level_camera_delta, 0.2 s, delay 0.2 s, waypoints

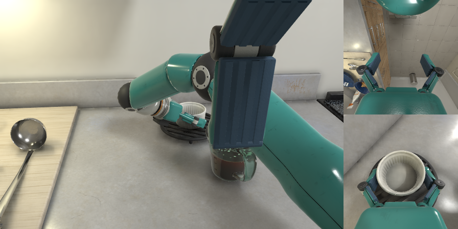R 69 443 829, 70 50 51, 60 -1 -80, 96. L 38 84 76, 0 100 0, 11 0 -99, 96. Camera 477, 1 47 89, 100 -2 0

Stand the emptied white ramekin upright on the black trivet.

R497497497500500500500 L501500500
